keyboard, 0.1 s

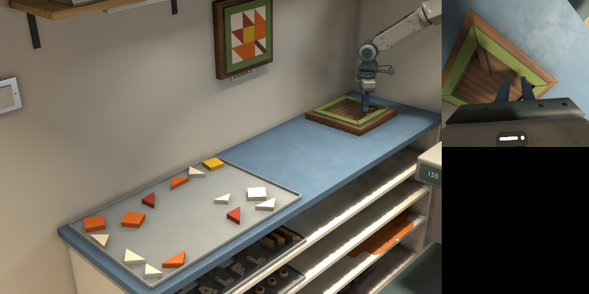R 516 845 2007, -1 100 0, -6 0 -100, 24. Base. Camera 918, -2 44 90, 100 5 0

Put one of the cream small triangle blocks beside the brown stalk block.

> a18 s24 e1
